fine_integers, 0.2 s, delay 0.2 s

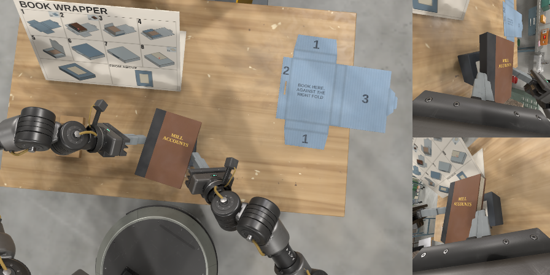R 509 96 149, 30 67 -68, 54 -70 -47, 0. L 468 248 148, 43 -56 -70, -1 -78 62, 0. Base. Camera 496 48 1270, 7 5 -100, 56 -83 0
50948,9611,14888,-23409,-5603,-6393,0,46757,24827,14847,24173,1769,5513,0,0,0,0

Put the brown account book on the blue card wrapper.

50796,9898,15054,-23316,-5620,-6379,12,46770,24630,15012,24071,1742,5533,0,-411,4,-198
